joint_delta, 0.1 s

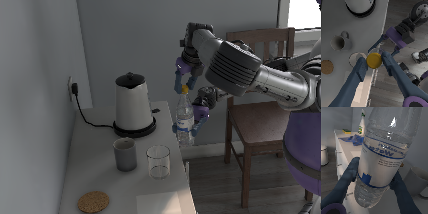R joints 60 -9 -81 57 -34 36 -90, 433 299 139, -21 97 -10, 98 21 -1, 55. L joints -18 120 33 125 -71 63 -150, 432 295 299, 38 -14 -92, -33 -95 1, 30. Torso joints 219. Camera -274 1236 846, 58 -67 -46, -77 -63 -6

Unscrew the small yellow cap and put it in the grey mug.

R500502501502498500495495 L457570522435585558458490
